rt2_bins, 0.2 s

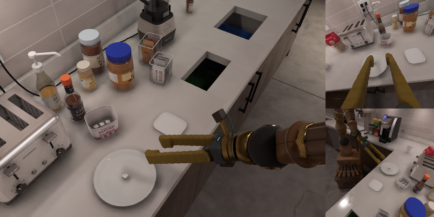R 629 447 146, 47 68 -56, 72 -66 -20, 51. Camera 196 525 833, 64 -13 -76, -18 -98 1

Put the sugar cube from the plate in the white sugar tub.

0 129 163 112 118 113 132 187
